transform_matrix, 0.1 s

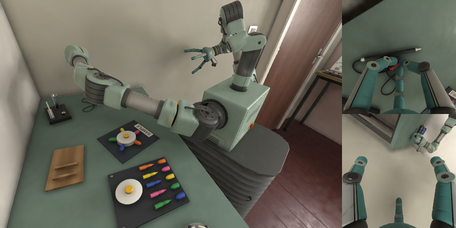R 418 -214 1034, 52 76 -39, 20 34 92, 142, tips 0 -82 147, 71 41 147, -71 41 147. L 592 320 866, -8 -25 -97, -32 -91 26, 7, tips 0 9 146, 12 -6 146, -11 -5 146. Base. Camera -161 648 1324, 51 -64 -57, -74 -67 10
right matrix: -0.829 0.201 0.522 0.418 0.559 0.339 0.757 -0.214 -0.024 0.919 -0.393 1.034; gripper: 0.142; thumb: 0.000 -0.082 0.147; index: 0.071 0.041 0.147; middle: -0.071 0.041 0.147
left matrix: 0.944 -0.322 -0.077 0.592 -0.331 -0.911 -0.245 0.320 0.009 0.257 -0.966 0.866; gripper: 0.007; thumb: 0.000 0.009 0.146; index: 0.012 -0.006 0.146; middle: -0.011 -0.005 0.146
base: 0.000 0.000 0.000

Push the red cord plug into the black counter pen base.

right matrix: -0.829 0.202 0.522 0.418 0.559 0.337 0.758 -0.214 -0.023 0.920 -0.392 1.034; gripper: 0.135; thumb: 0.000 -0.072 0.147; index: 0.064 0.037 0.147; middle: -0.063 0.037 0.147
left matrix: 0.944 -0.322 -0.078 0.593 -0.331 -0.911 -0.245 0.320 0.007 0.257 -0.966 0.873; gripper: 0.000; thumb: 0.000 0.006 0.144; index: 0.005 -0.003 0.143; middle: -0.004 -0.003 0.143
